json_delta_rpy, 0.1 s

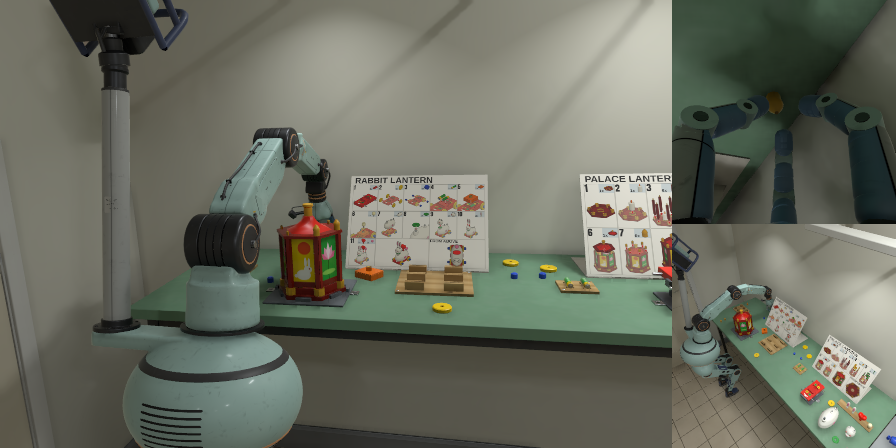R 684 10 843, 20 1 -98, 98 3 20, 32, tips 0 -24 146, 20 12 147, -21 12 146. Base. Camera -951 -478 1274, 94 25 -21, 25 -97 -4

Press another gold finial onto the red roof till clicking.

{"arm": {"position": {"x": -0.1, "y": -1.3, "z": -7.4}, "rotation": {"roll": -0.1, "pitch": 0.5, "yaw": 0.0}, "grip": 0.16, "thumb": {"thumb_x": 0.0, "thumb_y": 2.0, "thumb_z": 0.0}, "index": {"index_x": -2.3, "index_y": -0.9, "index_z": 0.0}, "middle": {"middle_x": 2.5, "middle_y": -1.3, "middle_z": 0.1}}}
